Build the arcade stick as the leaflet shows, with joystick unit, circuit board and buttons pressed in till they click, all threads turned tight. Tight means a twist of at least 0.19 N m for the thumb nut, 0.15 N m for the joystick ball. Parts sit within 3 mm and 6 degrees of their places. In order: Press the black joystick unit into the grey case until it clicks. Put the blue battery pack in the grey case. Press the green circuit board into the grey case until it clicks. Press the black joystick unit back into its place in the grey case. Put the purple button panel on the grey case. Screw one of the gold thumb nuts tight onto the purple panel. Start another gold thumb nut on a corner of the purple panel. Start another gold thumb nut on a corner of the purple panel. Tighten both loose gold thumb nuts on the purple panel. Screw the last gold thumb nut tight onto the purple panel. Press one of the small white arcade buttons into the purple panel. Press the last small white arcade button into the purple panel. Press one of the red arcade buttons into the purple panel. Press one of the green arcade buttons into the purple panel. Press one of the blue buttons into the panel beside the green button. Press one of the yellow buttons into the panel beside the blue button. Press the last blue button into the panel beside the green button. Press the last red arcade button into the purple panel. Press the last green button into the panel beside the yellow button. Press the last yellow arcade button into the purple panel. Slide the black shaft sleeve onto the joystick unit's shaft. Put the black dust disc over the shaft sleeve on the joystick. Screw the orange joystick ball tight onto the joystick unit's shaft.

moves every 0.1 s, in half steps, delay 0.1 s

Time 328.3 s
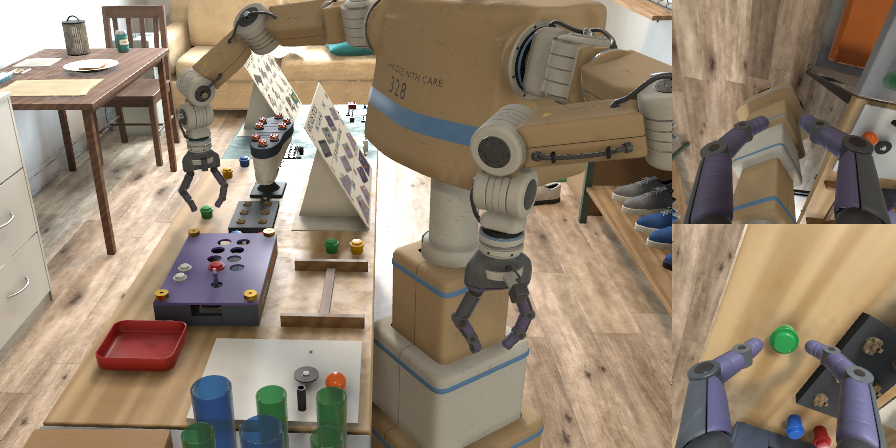C525 R417677661500600500592500540045t500469646i500531647e458569668 L555645461500600500401500483032t500524646i500476647e597556435

R502506500
hold
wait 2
Rt500505500i500495500
hold
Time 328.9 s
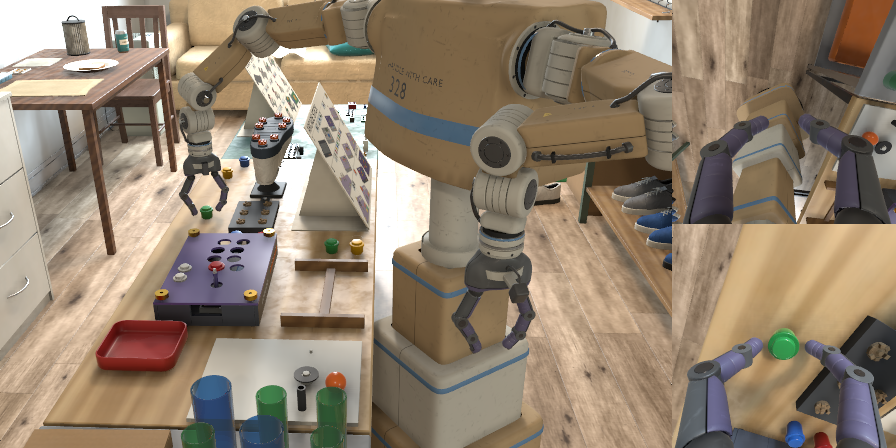C525 R417679661500600500592500540045t500469646i500531647e458570667 L555645461500600500401500483032t500524646i500476647e597556435

Rt500505500i500495500
Rt500505500i500495500
Rt500505500i500495500
Rt500505500i500495500
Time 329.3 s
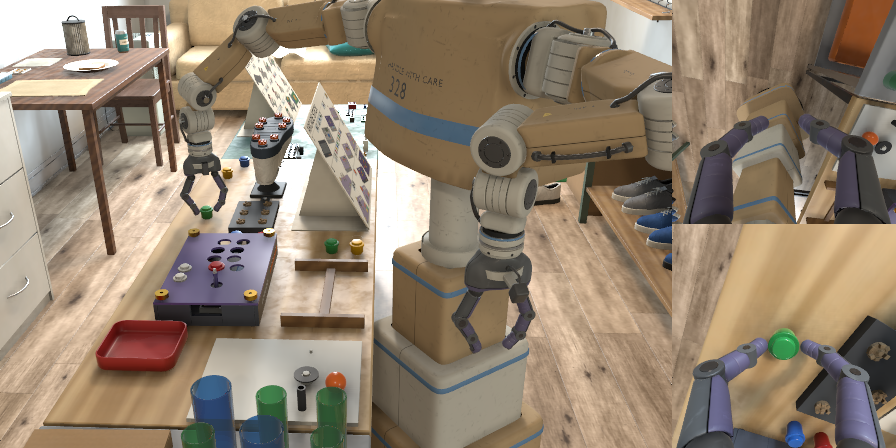C525 R417679662500600500592500540032t500476646i500525647e458570667 L555645461500600500401500483032t500524646i500476647e597556435

Rt500502499i500497499
Rt500505498i500492497
Rt500508497i500487496
Rt500509497i500487496
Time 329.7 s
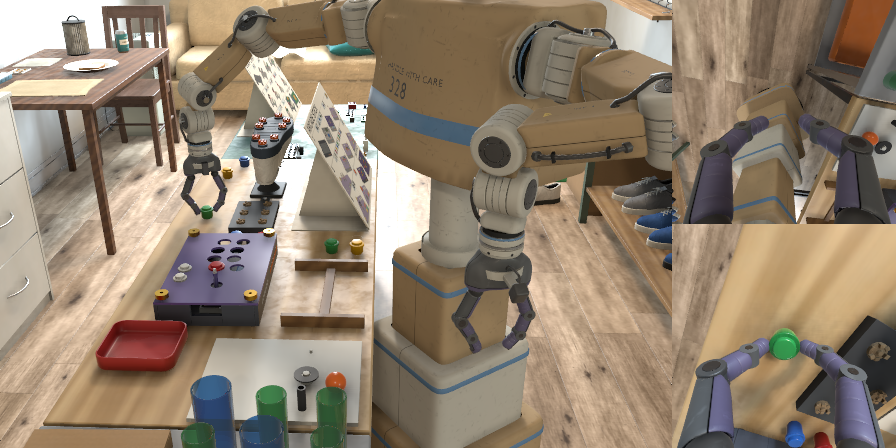C525 R417679662500600500592500540030t500477646i500523646e458570667 L555645461500600500401500483032t500524646i500476647e597556435

R502494500t500509497i500487496
R502492500
R502488500
R504484500
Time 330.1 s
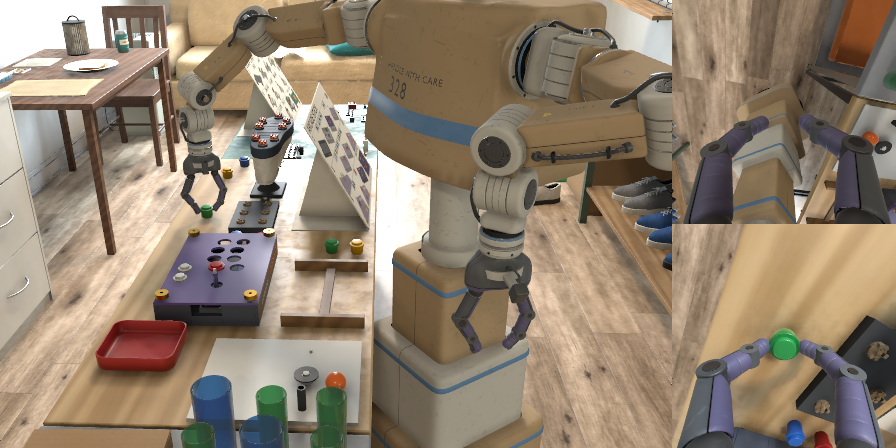C525 R417678662500600500592500540029t500477646i500523646e458570668 L555645461500600500401500483032t500524646i500476647e597556435

R507478488
R512470467
R519464447
R526460431502498498500
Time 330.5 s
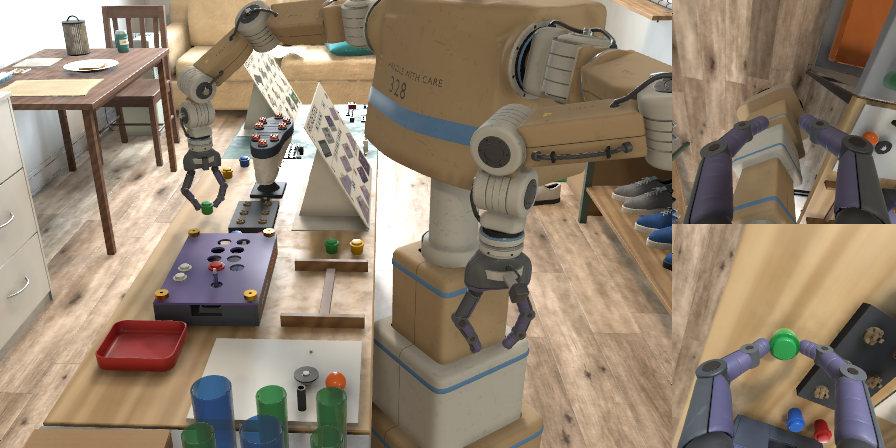C525 R419673655499600500592501540029t500477646i500523646e459567670 L555645461500600500401500483032t500524646i500476647e597556435

R529458420502496498500
R531458412
R534460404498498500500
R536466404498498500500
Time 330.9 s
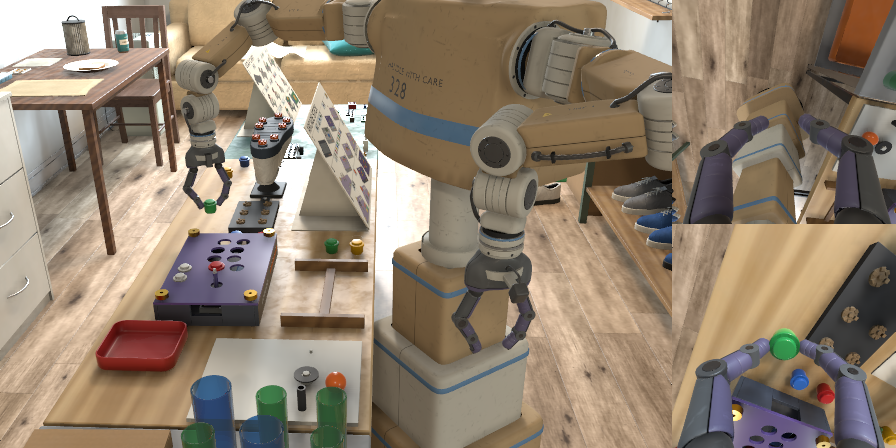C525 R425665638499600500591500541029t500477646i500523646e457564668 L555645461500600500401500483032t500524646i500476647e597556435

R536472402500496498500
R534478404500496498500
R534482404
R533488412500498498500
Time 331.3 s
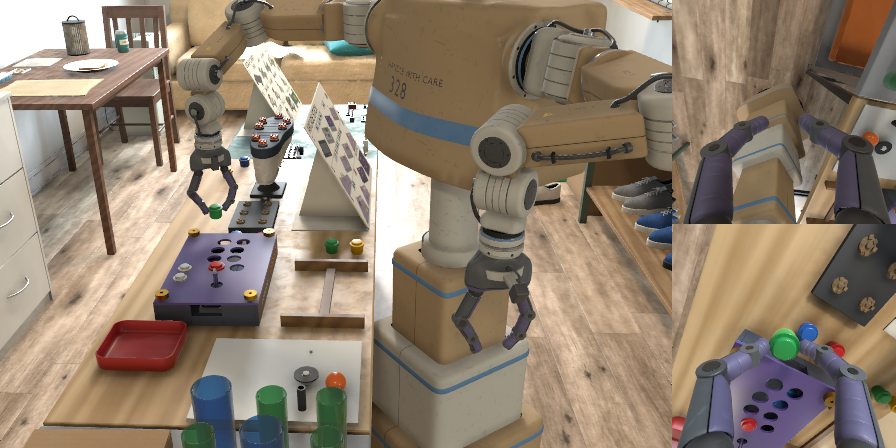C525 R431660619500600500590500543029t500477646i500523646e453563661 L555645460500600500401500483032t500524646i500476647e597556435

R529492422
R526496431500498500500
R521498443498498500500
R516500459
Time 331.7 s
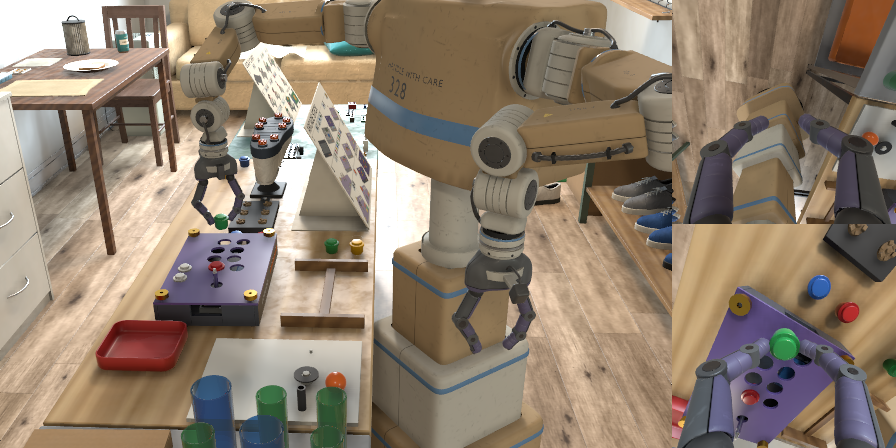C525 R436660603500600501590500545029t500477646i500523646e449564649 L555645460500600500401500483032t500524646i500476647e597556435

R509500475
R505500488
hold
R502498502
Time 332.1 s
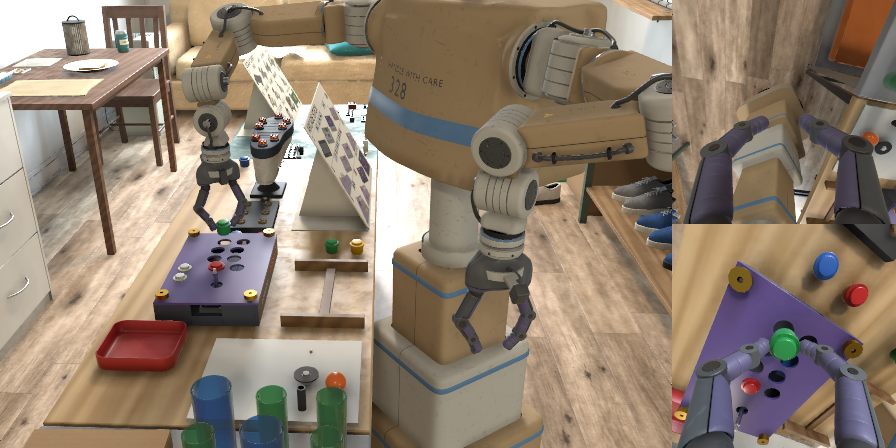C525 R438660598500600500589500545029t500477646i500523646e447565644 L555645460500600500401500483032t500524646i500476647e597556435

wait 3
R502498504
hold
hold
R500498502
